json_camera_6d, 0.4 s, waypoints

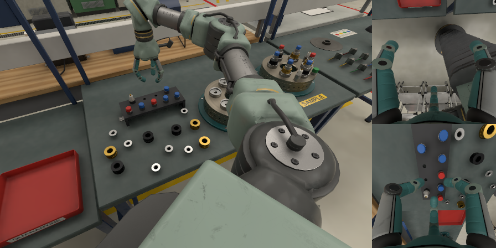R -139 -190 714, 0 66 75, -10 74 -66, 45, tips 0 -31 147, 27 16 147, -26 15 147. L -341 130 176, 0 66 75, 60 -60 53, 142, tips 0 82 147, 71 -41 147, -71 -41 147. Base. Head -53 49. Camera 583, 0 -66 -75
{"right": {"position": [-0.139, -0.190, 0.714], "rotation": [0.995, 0.071, -0.066, -0.097, 0.744, -0.662], "gripper": 0.045, "thumb": [0.000, -0.031, 0.147], "index": [0.027, 0.016, 0.147], "middle": [-0.026, 0.015, 0.147]}, "left": {"position": [-0.341, 0.130, 0.176], "rotation": [-0.800, -0.452, 0.395, 0.600, -0.600, 0.529], "gripper": 0.142, "thumb": [0.000, 0.082, 0.147], "index": [0.071, -0.041, 0.147], "middle": [-0.071, -0.041, 0.147]}, "base": [0.000, 0.000, 0.000], "head": [-0.925, 0.849]}

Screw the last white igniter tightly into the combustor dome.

{"right": {"position": [-0.240, -0.138, 0.754], "rotation": [0.877, -0.357, 0.321, 0.480, 0.658, -0.581], "gripper": 0.046, "thumb": [0.000, -0.030, 0.146], "index": [0.027, 0.016, 0.147], "middle": [-0.026, 0.015, 0.146]}, "left": {"position": [-0.342, 0.131, 0.175], "rotation": [-0.800, -0.452, 0.395, 0.600, -0.600, 0.529], "gripper": 0.142, "thumb": [0.000, 0.082, 0.147], "index": [0.071, -0.041, 0.147], "middle": [-0.071, -0.041, 0.147]}, "base": [0.000, 0.000, 0.000], "head": [-0.925, 0.849]}
